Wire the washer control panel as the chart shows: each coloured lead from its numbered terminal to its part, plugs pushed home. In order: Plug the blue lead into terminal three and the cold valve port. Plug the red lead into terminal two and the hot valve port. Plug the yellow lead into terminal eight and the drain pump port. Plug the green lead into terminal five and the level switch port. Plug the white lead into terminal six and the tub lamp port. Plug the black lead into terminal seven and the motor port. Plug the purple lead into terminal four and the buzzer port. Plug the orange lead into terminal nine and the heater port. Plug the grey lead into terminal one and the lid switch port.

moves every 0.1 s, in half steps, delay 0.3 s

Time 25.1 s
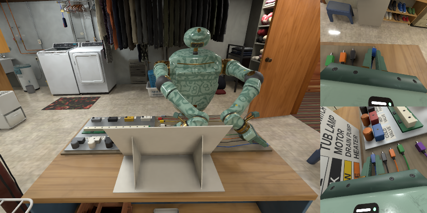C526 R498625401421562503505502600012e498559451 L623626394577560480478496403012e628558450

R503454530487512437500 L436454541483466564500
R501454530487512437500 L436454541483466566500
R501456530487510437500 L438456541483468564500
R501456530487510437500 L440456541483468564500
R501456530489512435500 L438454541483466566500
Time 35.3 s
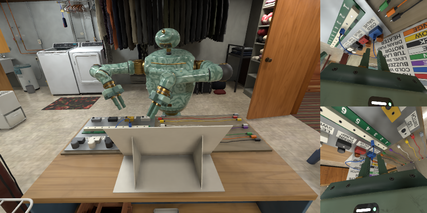C526 R442596443546582466559500581021e383558524 L483597415453582467557500418021e581548445

R501498502
B498502504
B493507516
B487514533
B481521548
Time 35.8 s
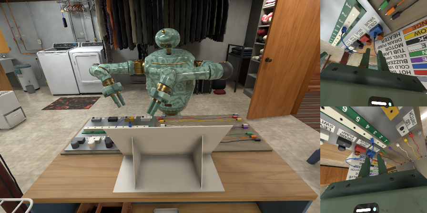C526 R442595443547582467558500581021e383558524 L484596416453582467557500418021e582548446

B476526558
B474528563
B474528562
B476526558
B480521548
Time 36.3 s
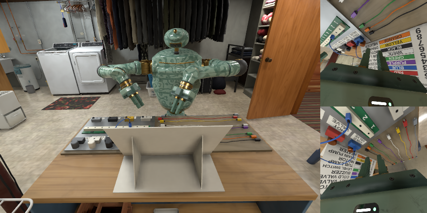C526 R480595439552582476542500591021e406558507 L526596420460582459571500430021e616548468

L498500500 B487515533
B494507516
hold
hold
hold
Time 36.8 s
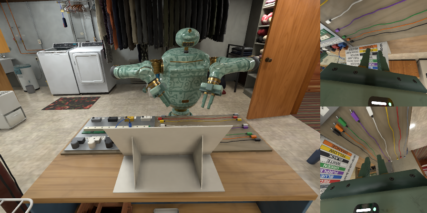C526 R510594441555582484528500596021e427558497 L559595429466582453581500441021e640548490

hold
hold
hold
R496502506500498508500 L512502508504504492500
R494506514502498520500 L528506518508510482500
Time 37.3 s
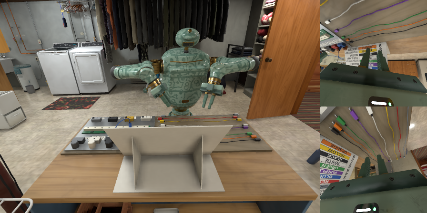C526 R510595441555582484528500596021e427558497 L558596429467582453581500442021e640548490

R490514524506496536500 L550514532516518468500
R484522534508492550500 L570522545522524454500
R480526540507492558500 L584524551526528446500
R478526542507492562500 L588524555530528442500
R478526542509492564500 L590524557531530440500
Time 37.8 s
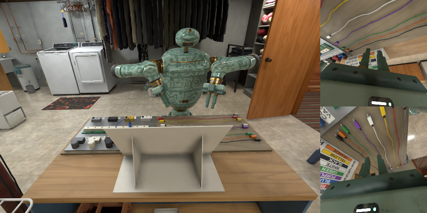C526 R507598445533594489524503597021e431553493 L568599435482592466572489431021e641544491

R476526542509492564500 L590526557531530438503
R476526542509490566500 L592528557531530438500
R476526544509490566500 L594526557531532436500
R478526544509492566500 L594526559531532436500
R478528542507492564503 L590526557531530440500
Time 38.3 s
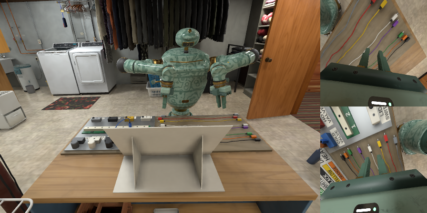C526 R501606457476597497512506599021e447542482 L593606450529595491539480410024e638537492

R478530540507492562500 L586528553528528442500
R480536536508492556500 L580534549526526446500
R486550528506494542500 L560550539520520458500
R492562520504496528500 L538564524512514472500
R496556510 L518556512506506486500
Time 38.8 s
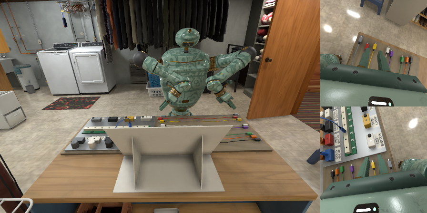C526 R495614467426568500502502600024e477535473 L617614465574567498503494400024e632536490

R498538504 L504538506502502496500
R500520502500500500500 L498518502
L500506502
hold
R500500502 L500500502
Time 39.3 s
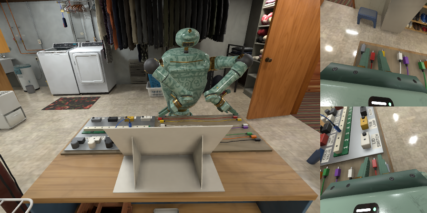C526 R493627470418557500500500600024e487545470 L622627468582557497496500400024e628545486

hold
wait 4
L502500502
hold
hold
hold
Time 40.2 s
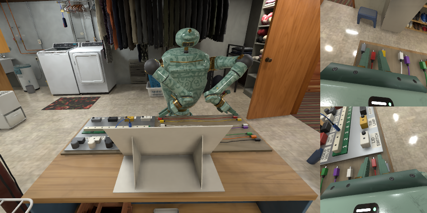C526 R493627470418557500500500600024e487545470 L622627468582557497496500400024e628545486

R502500498502502500500 L498500500
R502504498 L498506498500498500500
R502514498502502500500 L498514498
R502522498502504500500e496526496 L500520500
R502522500 L500522500
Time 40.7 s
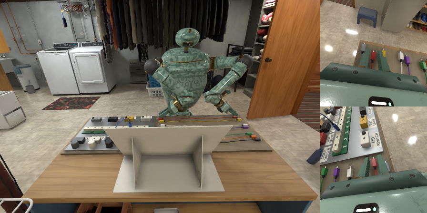C526 R494627469418557501501499600024e487546470 L622628468582557498497500400024e628546486

R500518502 L500518500e504520498
L500510500e502516498
Le502504500
R500502500
R500502500500500498494 L500500502500500500495
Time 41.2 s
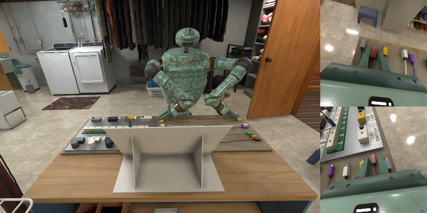C526 R494632469418557503503498600024e487551469 L622632468582557498497500400024e627550485

hold
L500500500
R500502500
R500502500500500500482 L500500500500500500481
hold
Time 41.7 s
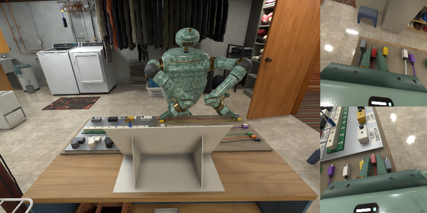C526 R494632469418557503503498600018e487551469 L622632468582557498497500400019e627551485

hold
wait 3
R500488500 L498488500
R502472500500500498500 L496472500500498502500
R504454496498502490500 L488454498496494508500
R506444488496504480500 L478444494490490518500
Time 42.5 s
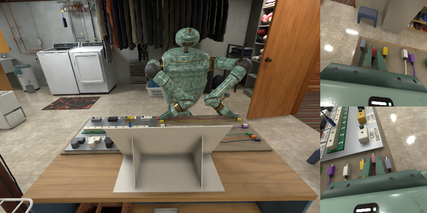C526 R494632469418557503503498600012e487551469 L622632468582557498497500400012e627551485

R506446478494504464500 L464446486482482534500
R506452468494506450500 L452452480476474548500e558470528
R508456464492508442500 L446454476474472554500
R508456462491508440500e374516541 L446454474472470558500
R508456460491508436500 L444454474469468560500
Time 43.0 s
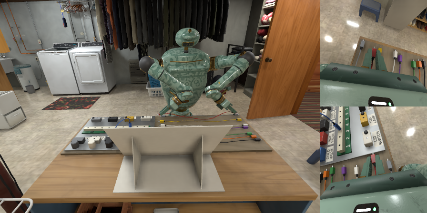C526 R496619465433574503505501600012e469540473 L616620465569572499509490401012e635539490

R508456458491508436500 L442454474469468562500
R508456460491510436500 L442456474469470562500
R508458462491508436500 L444458474469470560500
R508458462491508438500 L444458476470470558500
R508458460491508438500 L444458476470470558500
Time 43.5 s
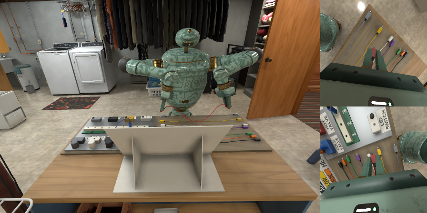C526 R498607454486599498515504599012e439547486 L600607458522597489546480414012e652538499

R508460462491508440500 L446460476472472558500
R508464466490508446500 L452462478474474552500
R506474476494506460500 L466474484482480538500
R504484486496504474500 L478484492488488524500
L490492496494496512500
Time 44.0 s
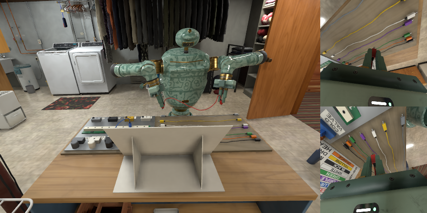C526 R500595443541590488525502597012e425556499 L585596451477590462576492436012e662544506

R502498500500500496500
hold
hold
hold
hold
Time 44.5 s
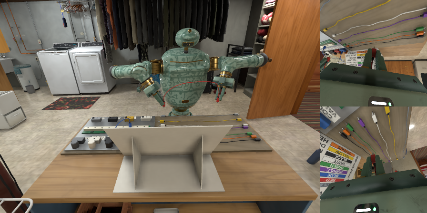C526 R501592440556582485527500596012e424558501 L581593449467582454581500442012e664547507

R502500502
hold
R502500500
hold
R500500502
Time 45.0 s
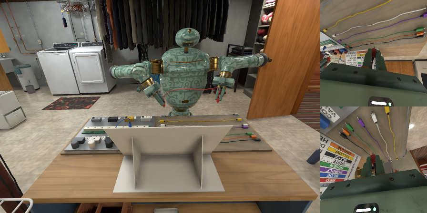C526 R501593440556582485527500596012e424558501 L581593449467582454581500442012e664547507

hold
hold
hold
hold
hold
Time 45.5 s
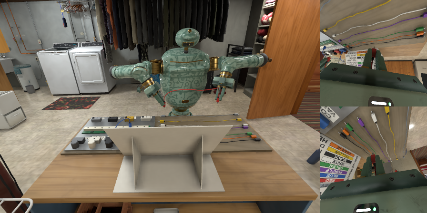C526 R502593440556582485527500596012e424558501 L581593449467582454581500442012e664547507

hold
B501498497
B505493487
L496500500 B509486476
B513480465
B516475457
